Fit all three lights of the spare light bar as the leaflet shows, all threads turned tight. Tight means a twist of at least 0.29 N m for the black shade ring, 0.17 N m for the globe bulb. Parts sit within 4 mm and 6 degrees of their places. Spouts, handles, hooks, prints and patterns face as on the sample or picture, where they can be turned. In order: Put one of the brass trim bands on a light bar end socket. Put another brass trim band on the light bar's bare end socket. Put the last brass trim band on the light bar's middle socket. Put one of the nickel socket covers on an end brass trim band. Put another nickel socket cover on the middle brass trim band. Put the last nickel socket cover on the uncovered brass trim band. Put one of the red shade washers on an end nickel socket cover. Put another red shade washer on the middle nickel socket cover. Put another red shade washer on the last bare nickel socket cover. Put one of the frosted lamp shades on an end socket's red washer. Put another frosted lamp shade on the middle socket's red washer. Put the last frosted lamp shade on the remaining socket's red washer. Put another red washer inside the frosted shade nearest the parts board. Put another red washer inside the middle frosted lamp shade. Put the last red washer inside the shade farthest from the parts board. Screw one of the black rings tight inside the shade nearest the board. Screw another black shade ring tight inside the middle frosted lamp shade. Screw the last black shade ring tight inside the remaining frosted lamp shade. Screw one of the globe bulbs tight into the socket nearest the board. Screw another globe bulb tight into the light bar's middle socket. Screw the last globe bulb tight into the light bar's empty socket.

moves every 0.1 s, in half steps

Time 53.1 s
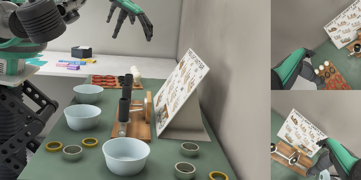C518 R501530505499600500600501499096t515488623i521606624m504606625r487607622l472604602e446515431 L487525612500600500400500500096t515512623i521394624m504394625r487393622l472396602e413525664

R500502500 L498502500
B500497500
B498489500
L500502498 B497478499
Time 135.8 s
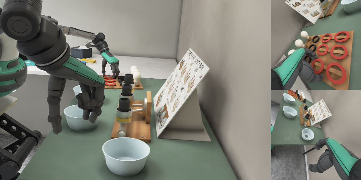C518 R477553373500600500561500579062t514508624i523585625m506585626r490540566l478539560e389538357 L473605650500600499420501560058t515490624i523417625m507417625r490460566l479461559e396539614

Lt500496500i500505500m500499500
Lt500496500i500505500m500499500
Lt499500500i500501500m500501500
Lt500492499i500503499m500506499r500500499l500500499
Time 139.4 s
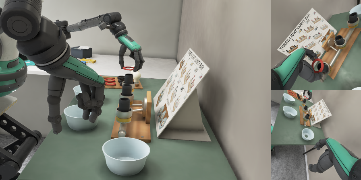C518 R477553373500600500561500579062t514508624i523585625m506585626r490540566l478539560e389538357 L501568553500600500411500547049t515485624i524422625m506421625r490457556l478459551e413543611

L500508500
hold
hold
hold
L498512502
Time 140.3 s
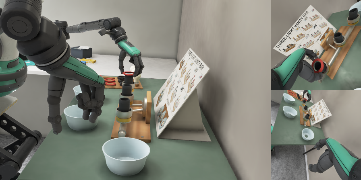C518 R477553373500600500561500579062t514508624i523585625m506585626r490540566l478539560e389538357 L501574553500600500412500547049t515485624i524422625m506421625r490457556l478459551e412543612

L498522500
L500528500
L500536500
L500540500
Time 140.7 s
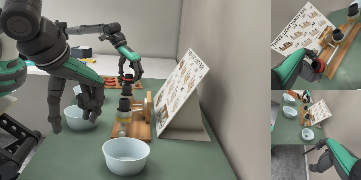C518 R477553373500600500561500579062t514508624i523585625m506585626r490540566l478539560e389538357 L501580553500600500412500547049t515485624i524422625m506421625r490457556l478459551e411544612

L498536500
L498522500
hold
hold
hold
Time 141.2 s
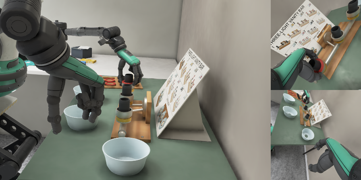C518 R477553373500600500561500579062t514508624i523585625m506585626r490540566l478539560e389538357 L501583553500600500412500547049t515485624i524422625m506422625r490457556l478459551e410544612

L500504500t502483498i498510499m501507499
L500502500t501494500i499503500m500502500
Lt500501500i500499500m500499500
Lt500501500
Lt500501500i500498500m500498500
Lt500502500i500498500m500498500
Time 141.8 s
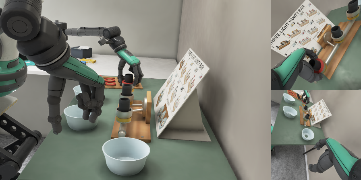C518 R477553373500600500561500579062t514508624i523585625m506585626r490540566l478539560e389538357 L501583553500600500412500547054t515488625i524419625m506419625r490457556l478459551e410544612

Lt500504500i500495500m500495500r500501501l500501501
Lr500501502l500501504
Lt500501500i500499500m500499500r500502506l500501503
L504490508500498500500t500505500i500495500m500495500r500501504l501501506
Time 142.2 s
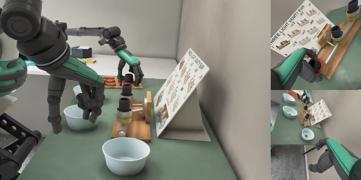C518 R477553373500600500561500579062t514508624i523585625m506585626r490540566l478539560e389538357 L501583553500600500412500547061t515491625i524416625m506416625r490459560l478460555e410544612

L509472518500494500500t500507500i500492500m500492500r500501506l501501504
L519472535500484500500r500501505l501501504
L528486553500474500500r500501503l500500502
L529500563500470500500r500500502l500500501
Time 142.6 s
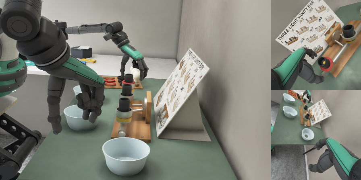C518 R477553373500600500561500579062t514508624i523585625m506585626r490540566l478539560e389538357 L506578561500600500406500534075t515498625i524408625m506408625r490460565l479461559e411544612

L521506565500470500500t500501500
L507512576500466500500
L492514592502458500500
L474516601502454500500
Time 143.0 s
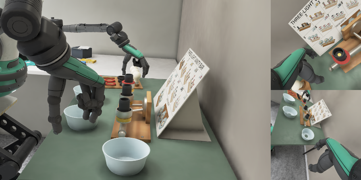C518 R477554373500600500561500579062t514508624i523585625m506585626r490540566l478539560e389538357 L507580576500600500401500512076t515499625i524408625m506408625r490459566l479461559e405541613

L460514602502452500500
L450514598500452500500
L444514596500452500500e428462497
L444514594500452500500e436464493
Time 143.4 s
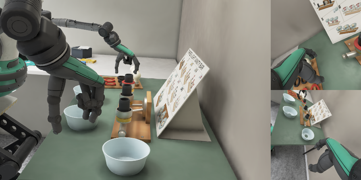C518 R477553373500600500561500579062t514508624i523585625m506585626r490540566l478539560e389538357 L496583599500600499404500474076t515499625i524408625m506408625r490459566l479461559e391532613

L444514594502452500500e444468490
L442516594502452502500e451468488
L444514594500452502500
L444518594500450502500
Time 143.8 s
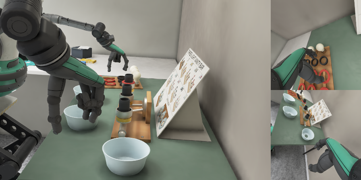C518 R477553373500600500561500579062t514508624i523585625m506585626r490540566l478539560e389538357 L484586619500600499418500442076t515499625i524408625m506408625r490459566l479461559e380525611

L446520592502452500500
L453534576502456500500
L468550553502462502500
L485550527500474502500
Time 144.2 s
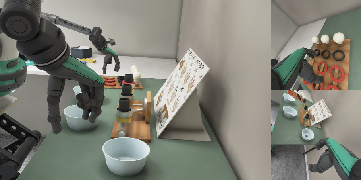C518 R477553373500600500561500579062t514508624i523585625m506585626r490540566l478539560e389538357 L476593633500600500439500421076t515499625i524408625m506408625r490459566l479461559e377523610

L494540508500488500500
L498524500502496500500
L500514498
L500506500500500500500
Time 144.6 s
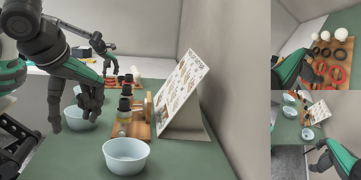C518 R477553373500600500561500579062t514508624i523585625m506585626r490540566l478539560e389538357 L475598633500600500442500419076t515499625i524408625m506408625r490459566l479461559e379524610

L500504500
hold
hold
L500518500t500497500i500504500m500504500
L498534500t500496500i500505500m500505500
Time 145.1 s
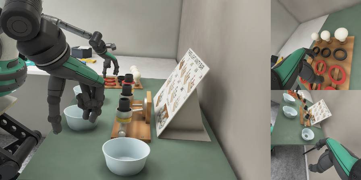C518 R477553373500600500561500579062t514508624i523585625m506585626r490540566l478539560e389538357 L475599633500600500442500419075t515498625i524409625m506408625r490459566l479461559e379524611

L498540500t500496500i500505500m500505500
L498534500t500496500i500505500m500505500
L498520502t500496500i500505500m500505500
L500508500t500496500i500505500m500505500
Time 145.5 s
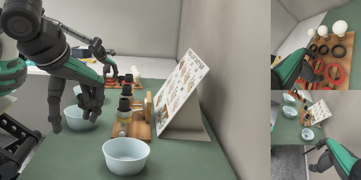C518 R477553373500600500561500579062t514508624i523585625m506585626r490540566l478539560e389538357 L475605633500600500442500419063t515493625i524416625m506415625r490459566l479461559e381525611

Lt500496500i500505500m500505500
Lt500496500i500505500m500505500
Lt500496500i500505500m500505500
Lt500496500i500505500m500505500
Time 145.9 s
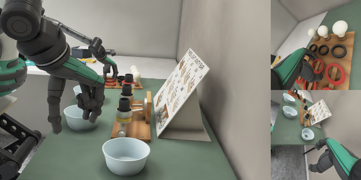C518 R477553373500600500561500579062t514508624i523585625m506585626r490540566l478539560e389538357 L475605633500600500442500419052t515489625i524421625m506422625r490459566l479461559e381525611

Lt500501500i500505500m500499500
Lt500499500i500501500m501500500
Lt500490499i499503499m500504499r500500499l500500499
Lt501481498i499507499m500508498r500500497l500500497
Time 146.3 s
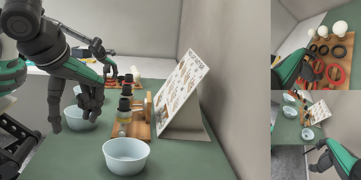C518 R477553373500600500561500579062t514508624i523585625m506585626r490540566l478539560e389538357 L475605633500600500442500419051t515489624i524422625m507422625r490459566l479461559e381525611

L500498500t501477496i499510498m499511497l501500497
L500478498t501479497i499511499r500500497
L502452492t501478496i499513498m500512497r500500497l501499498
L507428472500498500500l501499498
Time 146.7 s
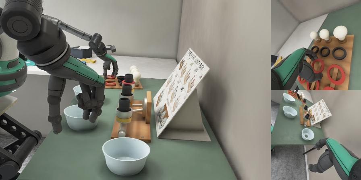C518 R477553373500600500561500579062t514508624i523585625m506585626r490540566l478539560e389538357 L475598632500600500442500419049t515486624i524423625m506423625r491459561l479460555e380524611

L512416447i499512498m500511498r499500497l500500498e488500496
L517426423500498500500l500500498
L520444405500498502500r500499497l500500498
L524460393
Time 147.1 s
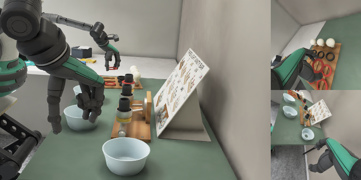C518 R477553373500600500561500579062t514508624i523585625m506585626r490540566l478539560e389539357 L479584615500600500443500418049t515486624i524423625m506423625r490459558l479460553e380525611

L524472389500498500500r500499498l500499498
L524476389500498500500
L524478387498498500500
L524478387498498500500r499499499l500499499
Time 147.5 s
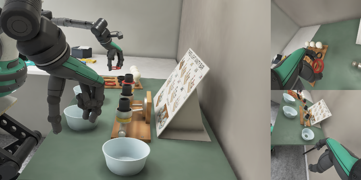C518 R477553373500600500561500579062t514508624i523585625m506585626r490540566l478539560e389539357 L484578592501600500445500417049t515486624i524423625m506423625r490458557l478459551e393532613

L524478391
L522478401500498502500
L520482411e605554476
L517486419498498502500e587516475
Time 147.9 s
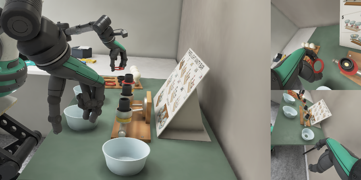C518 R477553373500600500561500579062t514508624i523585625m506585626r490540566l478539560e389538357 L488573572500600500446500416049t515486624i524423625m506423625r489458556l478458551e414546611

L513486431500498500500e569478477
L512488441e553454480
L510490446e547450478
L514486439e551448472
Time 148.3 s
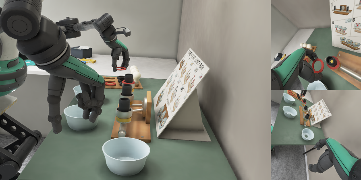C518 R477553373500600500561500579062t514508624i523585625m506585626r490540566l478539560e389538357 L491570559500600500447500415049t515486624i524423625m506423625r489458556l478458551e427539606

L517484419498498500500e568442455
L522478399e578432441
L524476389500498500500e581430425
L524476387500498500500e577438415
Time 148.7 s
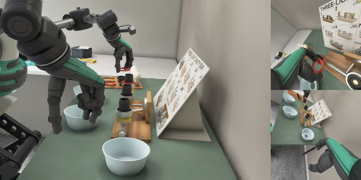C518 R477554373500600500561500579062t514508624i523585625m506585626r490540566l478539560e389538357 L495566538500600500448500415049t515486624i524423625m506423625r489458556l478458551e442526595

L522476387500498500500e564436405
L522482393498498500500e550432402
L518500405498498500500e534438411
L515522425e523456425
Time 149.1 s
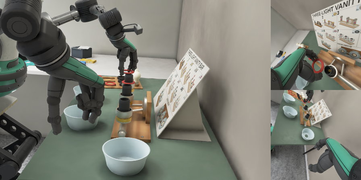C518 R477554373500600500561500579062t514508624i523585625m506585626r490540566l478539560e389538357 L499564517500600500449500414049t515486624i524423625m506423625r489458556l478458551e453513575

L508530458e508468456
L501530486e499478478
L498518500e494482494
L498512502500498500500e496488496
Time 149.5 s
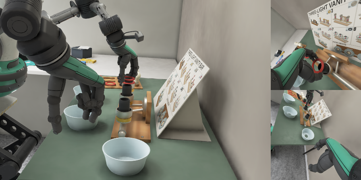C518 R477553373500600500561500579062t514508624i523585625m506585626r490540566l478539560e389538357 L500568514500600500449500414049t515486624i524423625m506423625r489458556l478458551e454508569

Le496490498
L500504500500500500500
hold
L500502502
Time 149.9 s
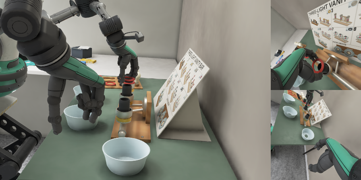C518 R477554373500600500561500579062t514508624i523585625m506585626r490540566l478539560e389538357 L500569514500600500450500413049t515486624i524423625m506423625r489458556l478458551e454507568

hold
hold
L500512498
L500522496
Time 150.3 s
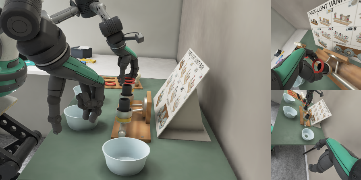C518 R477553373500600500561500579062t514508624i523585625m506585626r490540566l478539560e389538357 L500570514500600500450500414049t515486624i524423625m506423625r489458556l478458551e454508568

L498528496
L498526498
L500524500
L500522502t503478496i498512498r500499500
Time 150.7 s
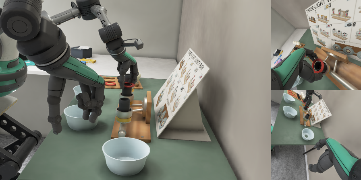C518 R477553373500600500561500579062t514508624i523585625m506585626r490540566l478539560e389538357 L500575513500600500450500414049t515486624i524423625m506423625r489458556l478458551e455510568

L500528502
L500538500
L500540500
L498532500t500478496m501511497
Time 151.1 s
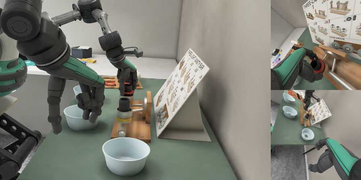C518 R477554373500600500561500579062t514508624i523585625m506585626r490540566l478539560e389538357 L500582513500600500450500414049t517487624i523423625m506424625r490457556l478458551e457513567

L498520500
hold
hold
hold
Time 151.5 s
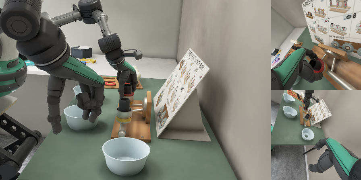C518 R477553373500600500561500579062t514508624i523585625m506585626r490540566l478539560e389538357 L500583513500600500450500414048t516487624i523423625m507423625r490457556l478458551e457514567

L500502502t500483498i499509499m500508498e498492496
Lt500494500i500503500m500503500
L500502500t500501500i500499500m500499500
Lt500501500i500499500m500499500
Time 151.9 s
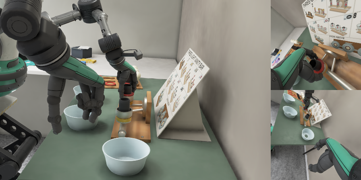C518 R477553373500600500561500579062t514508624i523585625m506585626r490540566l478539560e389538357 L500583513500600500450500413052t516489624i524422625m507422626r490457556l478458551e457513567

Lt500501500i500498500m500498500
Lt500502500i500498500m500498500
Lt500504500i500494500m500493500r500501501l500501501
Lm500494500r500500503
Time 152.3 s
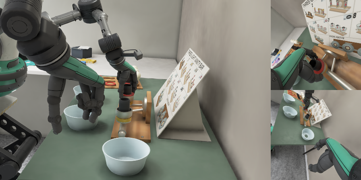C518 R477553373500600500561500579062t514508624i523585625m506585626r490540566l478539560e389538357 L500583513500600500450500414060t516492624i524417625m507417626r490458557l478459551e457513567

Lt500501500r500501504l500501504
Lr501503505l501501503
L500484500t500505500i500494500m499494500r500503504l501501506
L500460502t500506500i500493500m499493500r500502504
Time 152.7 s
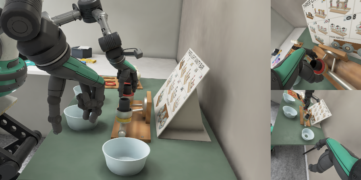C518 R477554373500600500561500579062t514508624i523585625m506585626r490540566l478539560e389538357 L500581513500600500450500414068t515495625i524412625m506412626r490461562l479460557e457513567

L491434514i500494500r500500502l500501504
L475422533500502500500r500500502l500500502e459458538
L456446556500504500500e442452554
L441486578r500499501e435474575
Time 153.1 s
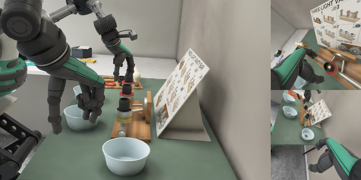C518 R477554373500600500561500579062t514508624i523585625m506585626r490540566l478539560e389538357 L494568521500600500448500414075t515498624i524408625m506408625r490461565l478461559e449505574

L434514591500502500500r500499501
L438524597500502500500
L448528600502504502500
L460530606
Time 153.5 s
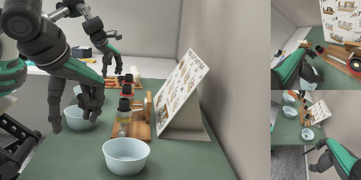C518 R477553373500600500561500579062t514508624i523585625m506585626r490540566l478539560e389538357 L482573542500600500446500416075t515498624i524408625m506408625r490460566l478461559e435510594

L474532609500502502500
L486532611500502500500
L492532610
L496532612502502500500
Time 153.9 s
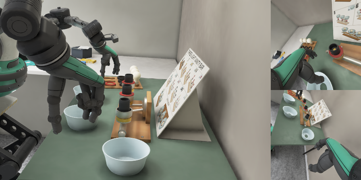C518 R477553373500600500561500579062t514508624i523585625m506585626r490540566l478539560e389538357 L479579564500600499445499416075t515498624i524408625m506408625r490460566l478461560e415528610

L497532614502504500500
L497532614
L495532614502502500500e408566504
L495532616502502500500
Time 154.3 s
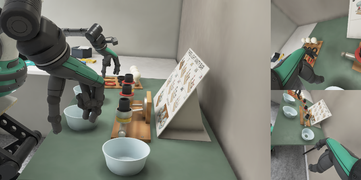C518 R477553373500600500561500579062t514508624i523585625m506585626r490540566l478539560e389538357 L478585588499600499443499418075t515498624i524408625m506408625r490460566l478461560e395546614

L495532616
L497530614502502498500
L498532608502502498500e449528488
L498536596502502498500e462520490
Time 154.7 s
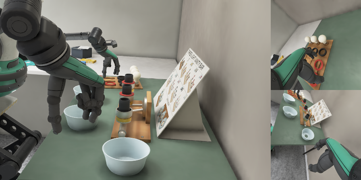C518 R477553373500600500561500579062t514508624i523585625m506585626r490540566l478539560e389538357 L477590608500600499442499419075t515498624i524408625m506408625r490460566l478461560e381553611

L499536566e476512493
L499532532e490504496
L500524508e498504498
L500516502
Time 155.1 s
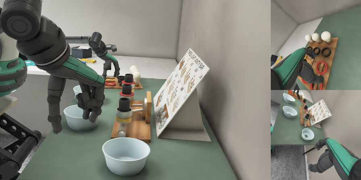C518 R477553373500600500561500579062t514508624i523585625m506585626r490540566l478539560e389538357 L477597617500600500441500419075t515498624i524408625m506408625r490460566l478461560e377555610

L502508500500502500500
L502504500
L500502500500500500500
hold
hold
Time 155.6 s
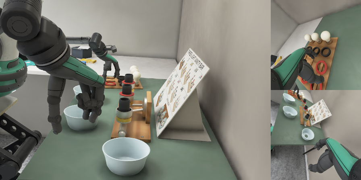C518 R477553373500600500561500579062t514508624i523585625m506585626r490540566l478539560e389538357 L477597617500600500441500419075t515498624i524408625m506408625r490460566l478461560e377555610

L500518498t500499500i500501500m500501500
L498536498t500495500i500505500m500505500
L498542500
L500534500t499495500i500505500m500505500
